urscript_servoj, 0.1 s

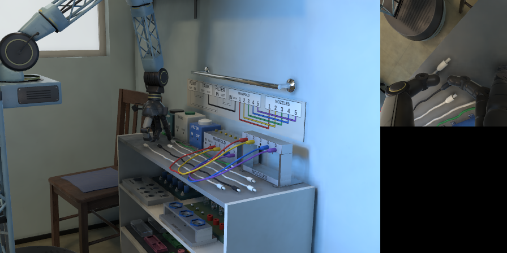R joints 9 47 10 119 149 -27 171, 572 -34 27, -15 -11 -98, 79 59 -18, 14, tips 0 -20 158, 30 122 159, 0 18 160, -30 125 157. Torso joints 540. Camera -270 -1702 491, 52 83 -21, 85 -53 0
servoj([0.1579, 0.8186, 0.1763, 2.0683, 2.5939, -0.4725, 2.9899])
rq_move(231)
set_thumb([0.000, -0.020, 0.158])
set_index([0.030, 0.122, 0.159])
set_middle([0.000, 0.018, 0.160])
set_ring([-0.030, 0.125, 0.157])
set_torso([0.540])

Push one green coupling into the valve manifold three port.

servoj([0.1868, 0.8178, 0.1717, 2.0696, 2.5856, -0.4688, 2.9649])
rq_move(232)
set_index([0.030, 0.125, 0.156])
set_ring([-0.030, 0.124, 0.157])
